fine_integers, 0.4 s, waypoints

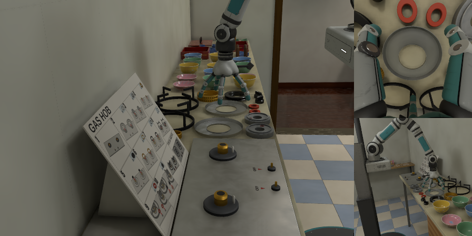R 512 -194 63, 0 0 -100, 74 68 0, 158, tips 0 -101 140, 96 -31 140, 59 82 140, -59 82 140, -96 -31 140. Base. Camera 505 1265 521, 13 -93 -35, -99 -13 -4
51160,-19384,6284,-12636,-28743,-5,15810,0,-10091,13971,9573,-3097,13991,5904,8193,14005,-5907,8194,14003,-9576,-3098,13990,0,0,0

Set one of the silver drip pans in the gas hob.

50814,-19590,5336,-14030,-28077,1,15810,0,-10082,13976,9656,-3085,14029,5918,8227,13985,-5921,8228,13984,-9658,-3085,14027,-20,20,1
